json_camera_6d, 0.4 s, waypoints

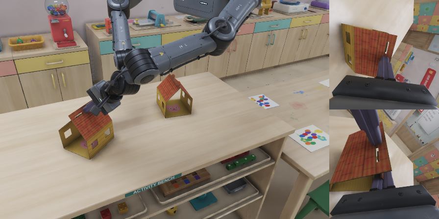R -293 6 957, -75 61 -26, -60 -79 -14, 6. L -259 -4 875, -70 35 63, -56 -81 -17, 0. Base. Camera 1419, 3 -84 -54
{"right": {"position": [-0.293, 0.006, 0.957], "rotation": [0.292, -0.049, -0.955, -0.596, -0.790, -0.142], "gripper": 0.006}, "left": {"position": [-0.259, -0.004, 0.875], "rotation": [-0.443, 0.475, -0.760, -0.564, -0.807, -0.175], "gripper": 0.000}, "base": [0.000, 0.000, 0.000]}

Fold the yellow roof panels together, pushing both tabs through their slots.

{"right": {"position": [-0.287, 0.011, 0.957], "rotation": [0.265, -0.079, -0.961, -0.631, -0.768, -0.111], "gripper": 0.005}, "left": {"position": [-0.259, -0.002, 0.877], "rotation": [-0.447, 0.471, -0.760, -0.580, -0.800, -0.155], "gripper": 0.001}, "base": [0.000, 0.000, 0.000]}
